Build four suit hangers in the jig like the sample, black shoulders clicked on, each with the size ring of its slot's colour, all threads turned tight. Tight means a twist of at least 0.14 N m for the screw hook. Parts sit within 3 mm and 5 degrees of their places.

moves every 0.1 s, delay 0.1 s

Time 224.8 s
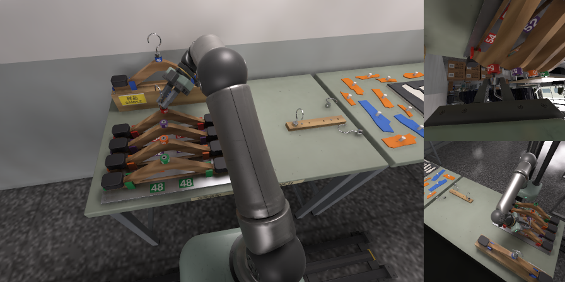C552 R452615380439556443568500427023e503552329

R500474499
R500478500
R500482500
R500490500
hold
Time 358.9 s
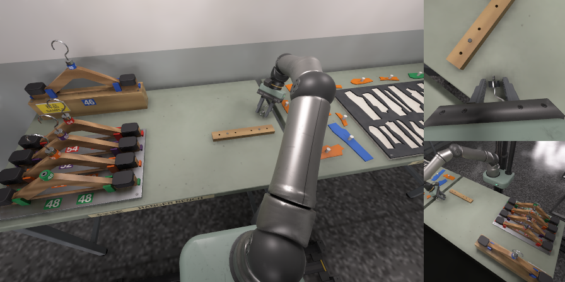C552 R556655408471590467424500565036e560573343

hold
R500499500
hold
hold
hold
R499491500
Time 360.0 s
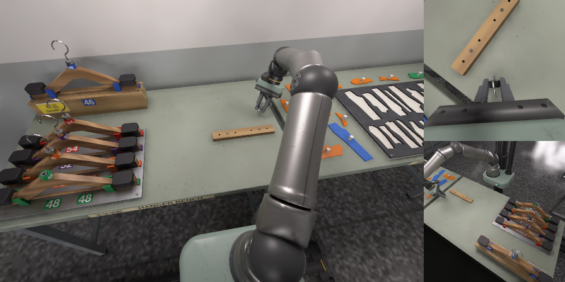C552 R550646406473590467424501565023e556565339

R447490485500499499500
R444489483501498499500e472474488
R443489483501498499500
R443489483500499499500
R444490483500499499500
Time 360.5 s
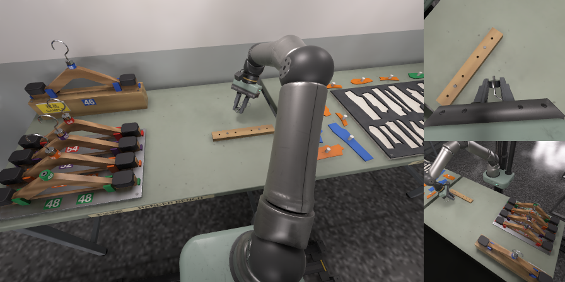C552 R520641398475591467422501563023e542552333

R443489483
R442489483501498499500
R444489483
R445488481502499499500
R446488480504498498500
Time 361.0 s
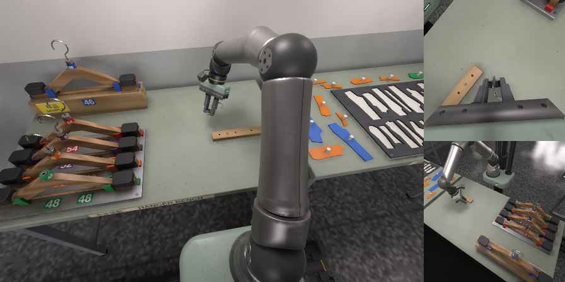C552 R489635388478592468421502561023e529545328

R446487479506498497500
R447487478507498497500
R449486476508498497500
R451486475510498496500
R452485474511497495500
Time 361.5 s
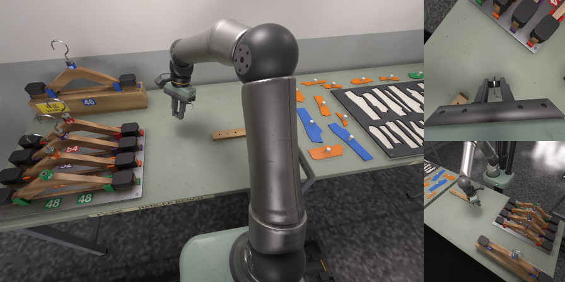C552 R460628376484597479418499558023e516538317

R453484473513497494500
R454484472514497494500
R455482470516497493500
R456482469517497492500
R457483468518497491500
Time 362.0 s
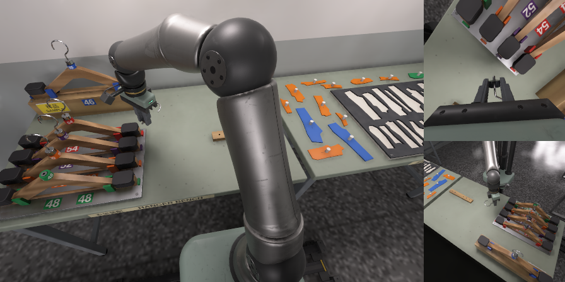C552 R434619360497600506415495552023e502532302

R458484468519497490500
R458485467520498489500
R458487466520498488500
R458489466521498487500
R458489465523499487500
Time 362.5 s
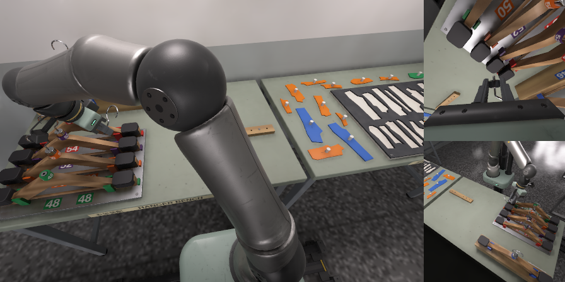C552 R411611342516590541411495546023e483536290

R459490464524500486500
R459492464524500485500
R460494464525500485500
R464495466524500486500
R469496469521501487500
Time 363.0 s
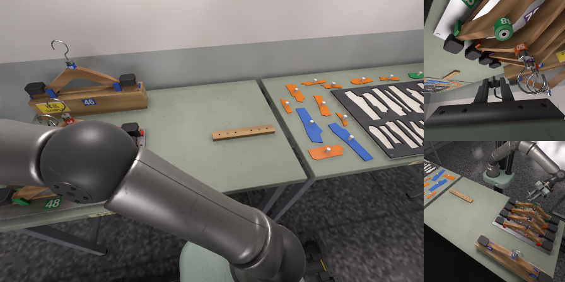C552 R389606322535556575410498544023e454558273

R477497477516501489500
R485499485511501492500
R493499494
R498500499501500499500
hold
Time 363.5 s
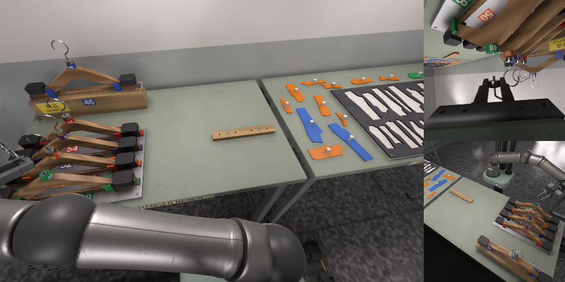C552 R380604312543533584411501545023e444574264

hold
R500501501
hold
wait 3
R500508501499502506500
R500516501497504512500
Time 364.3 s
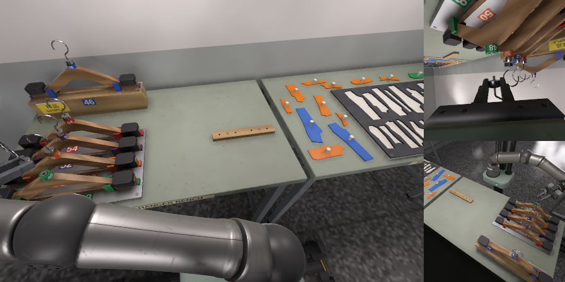C552 R380605313543534584411500545023e444574265

R501519501496503514500
R501518500497501514500
R501516499498500512500
R501514500498501508500
R501510500499501504500
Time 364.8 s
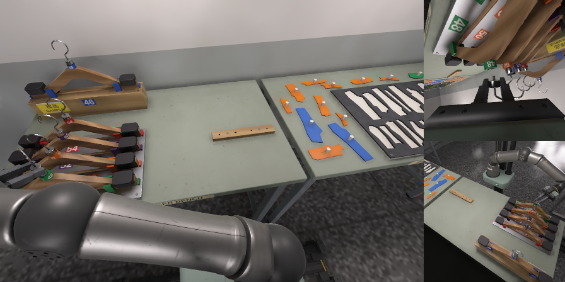C552 R380614313536547580415481549023e448568268

R501506500
R501503499
R502502500
R503501501
R503501501
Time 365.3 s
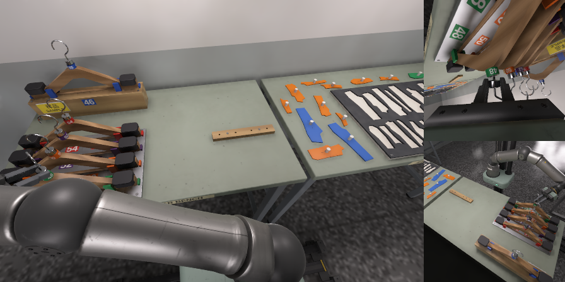C552 R381617313535548580416479550024e448567268

R503501501500500499500
R503501501500500497500
R503501501501501491500
R501502501502501485500
R500503500503501483500
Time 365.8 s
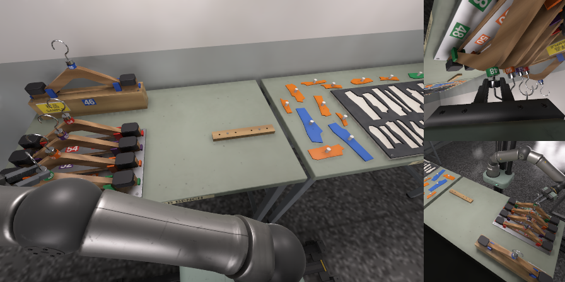C552 R381617313538545581414485549023e446571267

R499501501503500485500
R499501501502500489500
R500498501500500501500
R499500501500500500500
hold
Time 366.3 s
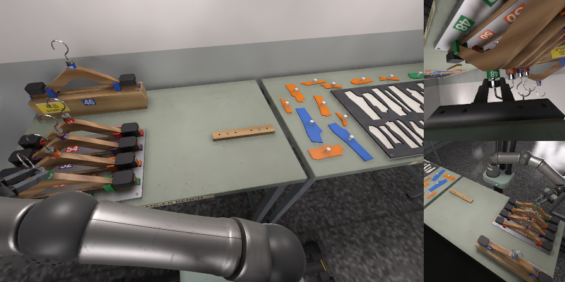C552 R380617313542539582413494548024e444575266

hold
hold
R500500500500500500516
hold
hold
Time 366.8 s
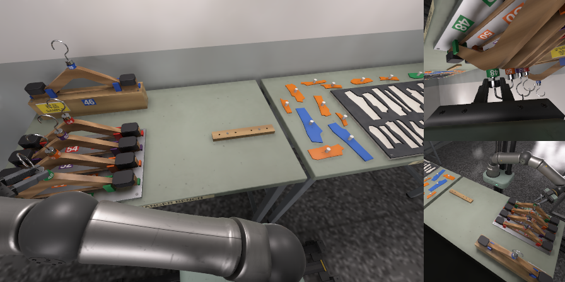C552 R380617313542539582413494548037e444575266

hold
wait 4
R501500499
hold
R500499499
hold
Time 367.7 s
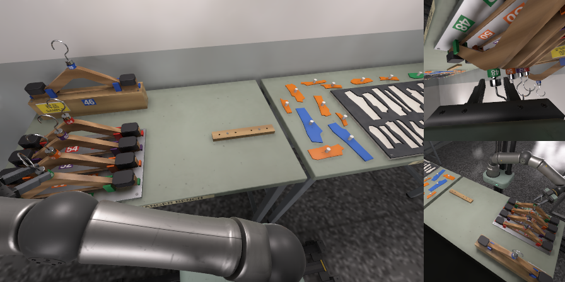C552 R380617313542539582413494548040e444575266

hold
R496496492
R492489483499499500500
R490481475493496498500
R492473472486493495506
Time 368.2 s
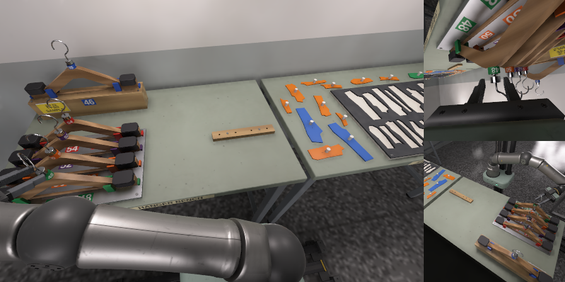C552 R378614308541541581412495547040e443576263

R496467470479488493500
R500463471475484492500
R506460476473481492500
R511459481473480491500
R519458489474480491500
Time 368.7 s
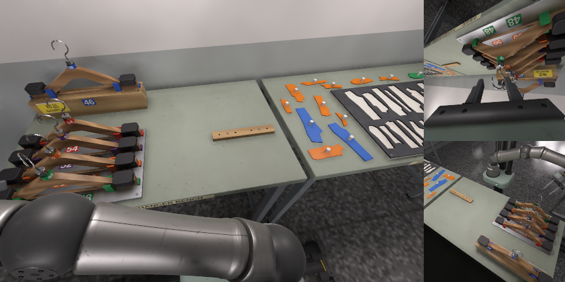C552 R378594293528568567404523517046e452560264

R523459495475479491500
R523465501477479492500
R518475505479479494500
R510488512480479496500
R503499517480479498500
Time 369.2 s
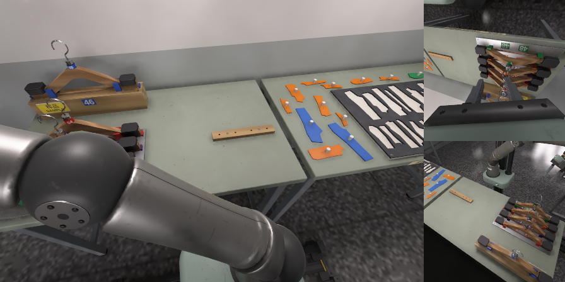C552 R389576292517589542412533466046e467544275

R494514522480479499500
R487524526481479501500
R482531530481479504500
R481534530482480505500
R485533524487484505500
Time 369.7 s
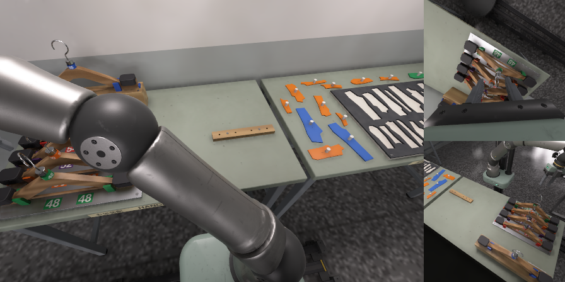C552 R383587306505599511434511426046e468549292

R489530515491489504500
R495525507
R498522503499499501460
R500512499500500500460
R501503500500500500460
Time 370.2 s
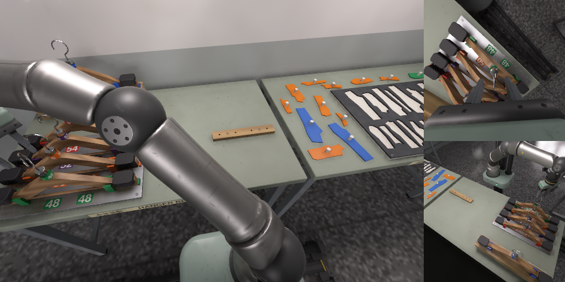C552 R379601312500600500445500416032e468552299

R500500500500500500483
R500500500500499500500
R500498500500492500500
R500497500500486500500
R500497500500490500500
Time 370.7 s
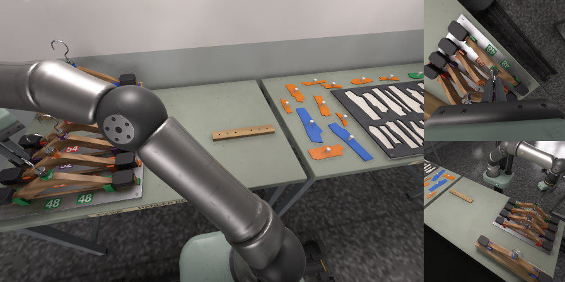C552 R379601312500600500452500412004e469552299

hold
hold
hold
R500500500500523500500
R500500500500546500500
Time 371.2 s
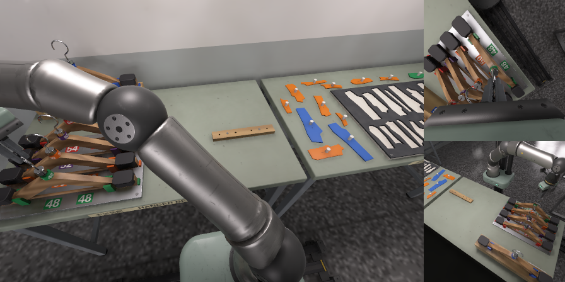C552 R379601312500600500445500416004e468552299

R500500499500554500500
R500499500500555500500
R500499500500555500500
R500500500500555500500
R500500500500555499500
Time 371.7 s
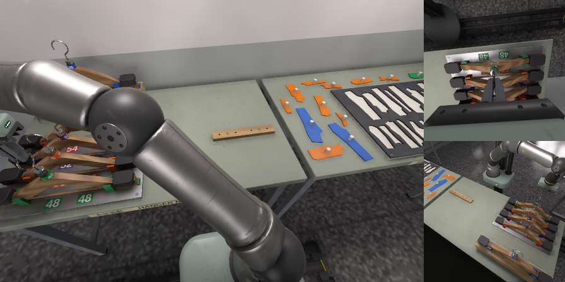C552 R379601312499600500400499505004e468550294

R500499500500555499500
R500500500500555500500
R500500500501555500500
R500500500500555500500
R500501500500551500500
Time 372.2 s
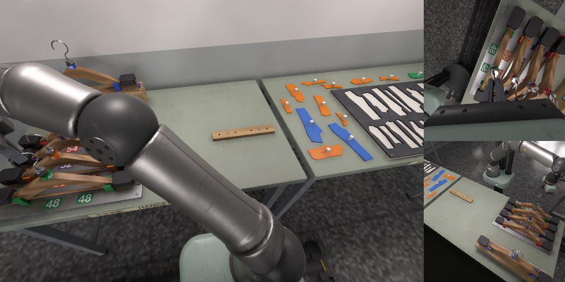C552 R379601312500600500454500589004e467549290

R501503500500531500500
R500505500500511500500
hold
hold
R501502500500524499500
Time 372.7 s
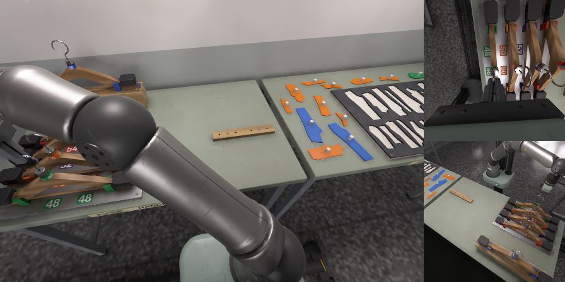C552 R379602312500600500481500598004e467549289

R501502500500548499500
R501502500500557500500
R501502501500557500500
R501502501500557499500
R501502500500558499500
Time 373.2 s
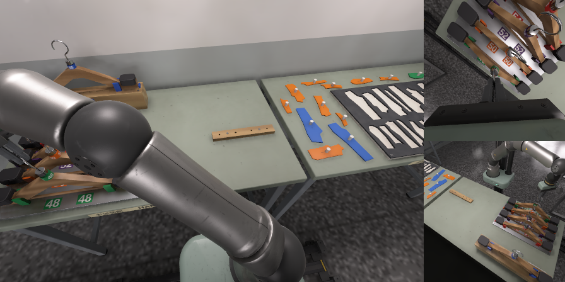C552 R379602312500600500572500569004e465549285

R501502500500558500500
R501502500500558500500
R500502500499558500500
R500502500500558500500
R500502500500557499500
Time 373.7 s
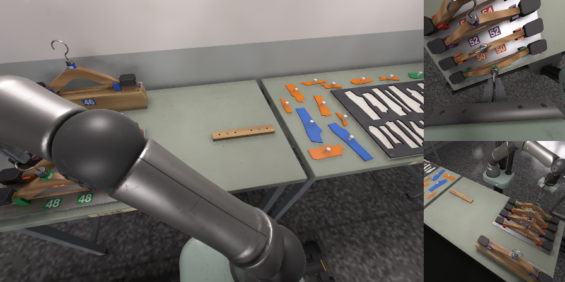C552 R379602312500600500594500467004e464548281

R500502500500557499500
R500502500500558500500
R500502500500558500500
R500502500500558500500
R500502500500553500522
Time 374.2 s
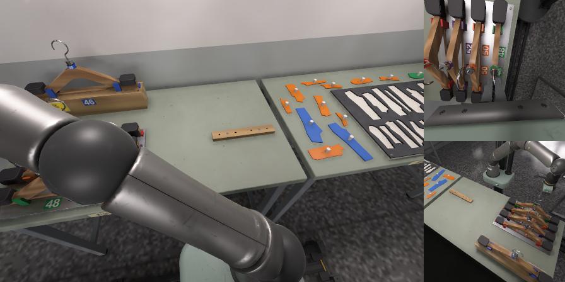C552 R379602312499600500515500401004e463549277

R500502500500533499500
R500502500500512499500
hold
R500500500500496500536
R500500500500475500500
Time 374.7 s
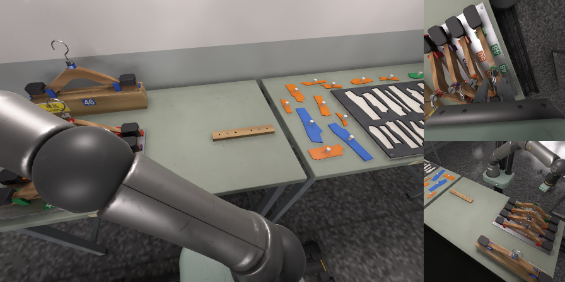C552 R379602312500600500487500401055e462549276

R500500500500453500500
R500500500500443500500
R500500500500441500500
R500500500500441500500
R500500500500441500500
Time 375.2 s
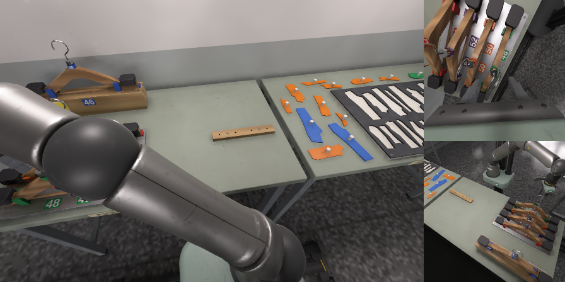C552 R379602312500600500577500436062e464549280

R500500500499441500500
R501500500499441500500
R500500501500441500500
R500500500500442500500
R500500500500442500500
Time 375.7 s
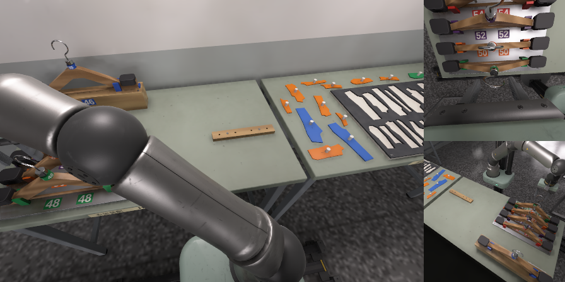C552 R379602312500600500591500541062e465549285

R500500500500441500500
R500500500500441500500
R500500500500441500500
R500500500500441500500
R500500500500441500500
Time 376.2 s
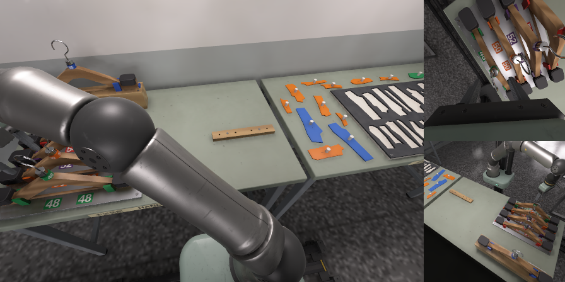C552 R379602312500600500503500600062e467549289

R500501500500441500500
R500500500500442500500
R500500500500442500500
R500500500500441500500
R500501500500441500500
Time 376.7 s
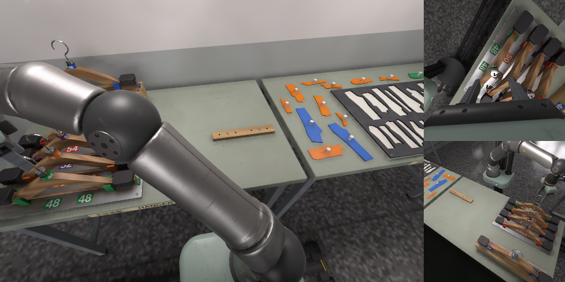C552 R379602312500600500412499547062e468550294

R500500500500441500500
R500500500500441500500
R500500500500441500478
R500500500500442500500
R500500500500446500460
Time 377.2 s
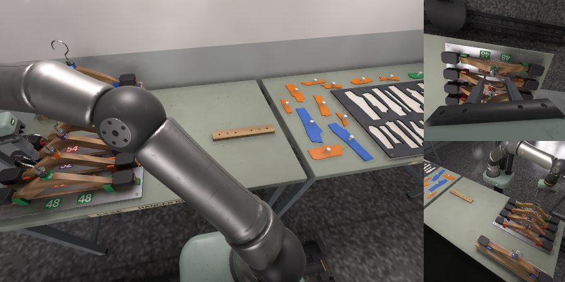C552 R379602312500600500419500442040e468552298

R500500500500466500460
R500500500500488500500
hold
hold
hold
R500500500500525500500
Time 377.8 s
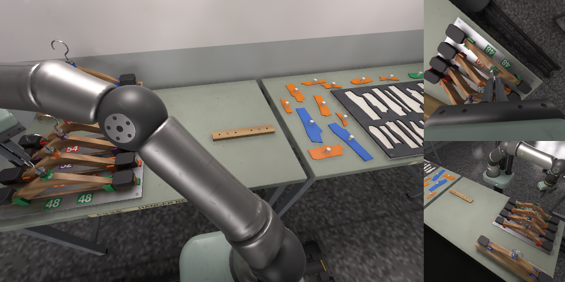C552 R379602312500600500440500420004e469552300

R500500500500549500500
R500500500500558500500
R500500500500558500500
R500500500501558500500
R501500500501559500500
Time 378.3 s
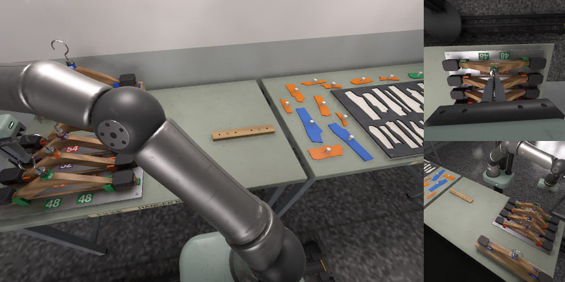C552 R379602312499600500400499498004e468550295

R501500500500559499500
R501500501500559499500
R501501500500559500500
R501500500500559500500
R501501500500558499500
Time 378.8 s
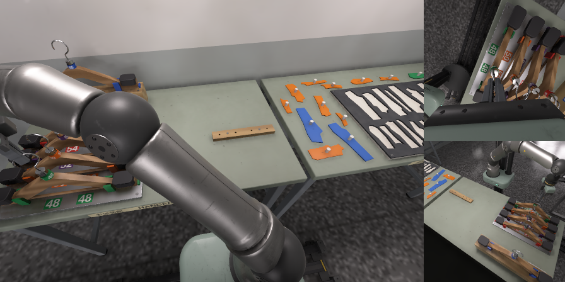C552 R379602312500600500455500589004e467549290

R501501501500558499500
R501500501500559500500
R501500500500559500500
R501500500500558500500
R501501500500559499500
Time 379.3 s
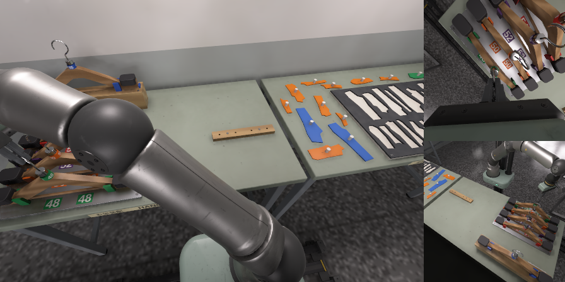C552 R379602312500600500559500580004e466548286

R501501500500559499500
R501501500500558500500
R501501500500559500500
R500501500500559500500
R500501500500558500500
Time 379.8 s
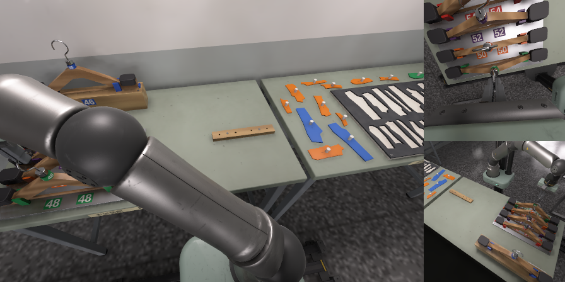C552 R379602312500600500598500482004e464548282

R500501500500559500500
R500501500500559500500
R500501500500559500500
R500501500500558499500
R500501500500554499522
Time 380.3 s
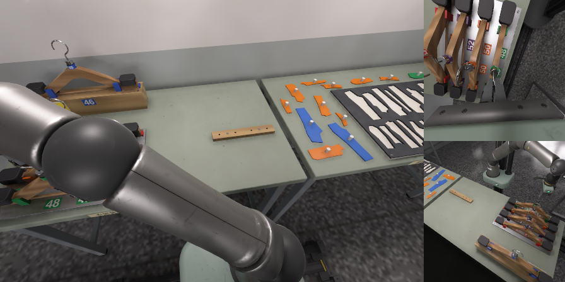C552 R379602312499600499528500404004e463549277

R500501500500534500500
R500500500500512500500
hold
R500500500500496500536
R500500500500475500500
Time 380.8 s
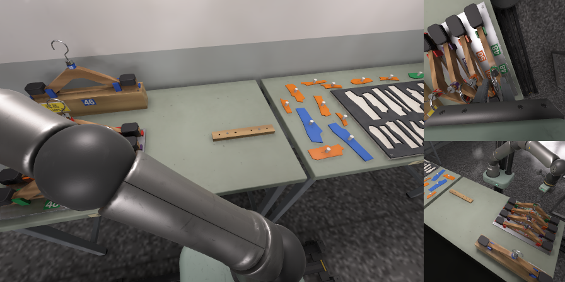C552 R379603312500600499487499401040e463549276

R500500500500453500500
R500500500500443500500
R500499500500441500500
R500500500500441500500
R500500500500441500500
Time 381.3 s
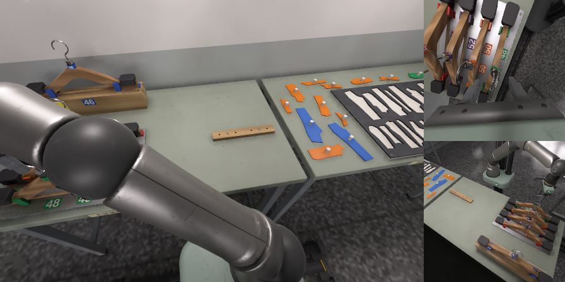C552 R379603312500600500571499430062e464549281

R500500500500442501500
R500500500500442500500
R500500500500441500500
R500500500500441500500
R501500501500441500500
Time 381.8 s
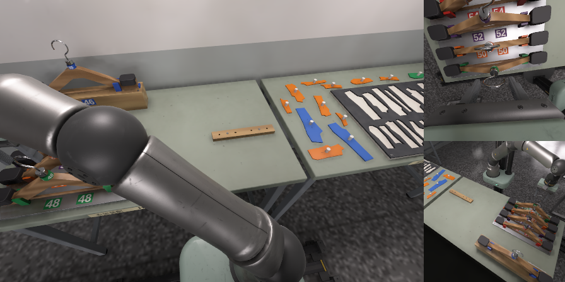C552 R379603312500600500595500532062e466548285

R500500500500441500500
R500501500500441499500
R500500500500441500500
R499500499500441500500
R500500500500442500500
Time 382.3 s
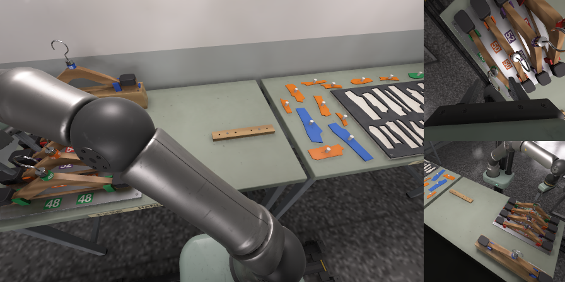C552 R379603312500600500512500599062e467549290

R500500500500442500500
R500500501500441500500
R500500500500441500500
R500501500500442500500
R501500500500442500500
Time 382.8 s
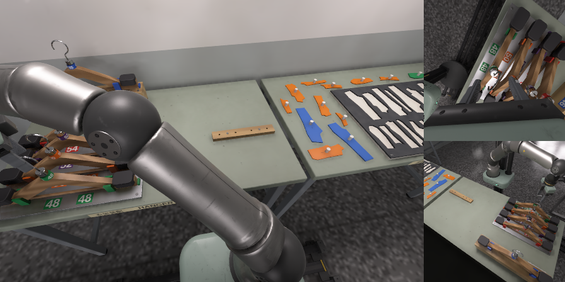C552 R379603312500600500416500555062e468550294

R500500499500441500500
R500500500500441500500
R500500500500441500478
R500500500500441500500
R500500500500446500460
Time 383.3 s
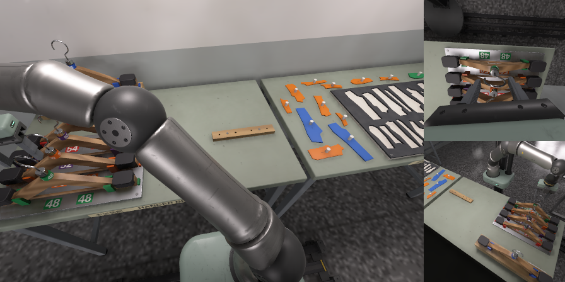C552 R379602312499600500414500449043e469552299

R500501501500466500460
hold
hold
R500500500500500500500
hold
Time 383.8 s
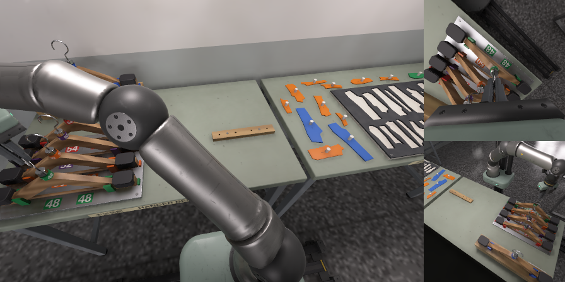C552 R379603312500600500442500419004e469553300

hold
R500500500500525500500
R500500500500550500500
R500500500500558500500
R500501500500558500500
R501501500500558500500
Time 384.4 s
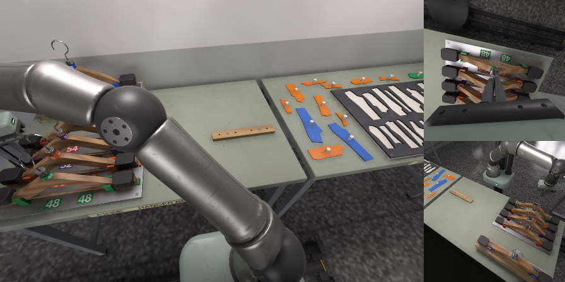C552 R379603312500600500403500475004e468551297

R501501500500559500500
R501501501500560499500
R501501501500559499500
R501501500500559499500
R501501500500559499500
